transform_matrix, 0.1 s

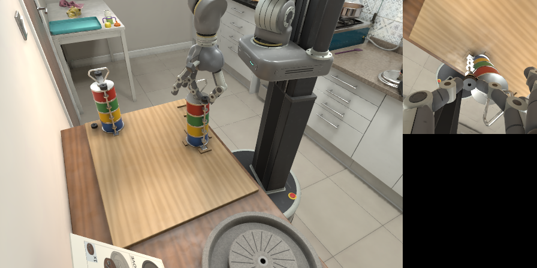R 378 215 257, 0 0 -100, 70 -71 0, 21, tips 0 -24 175, 30 102 173, 0 20 177, -30 103 171. Base. Camera 569 918 701, -19 -74 -64, -97 24 1
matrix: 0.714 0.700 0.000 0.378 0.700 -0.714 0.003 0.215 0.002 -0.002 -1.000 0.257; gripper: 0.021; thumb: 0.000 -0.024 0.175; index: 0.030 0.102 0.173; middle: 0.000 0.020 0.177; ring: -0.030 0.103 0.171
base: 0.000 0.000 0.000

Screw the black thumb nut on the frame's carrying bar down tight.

matrix: 0.501 0.865 0.000 0.378 0.865 -0.501 0.002 0.215 0.002 -0.002 -1.000 0.257; gripper: 0.024; thumb: 0.000 -0.026 0.175; index: 0.030 0.106 0.171; middle: 0.000 0.023 0.177; ring: -0.030 0.106 0.170
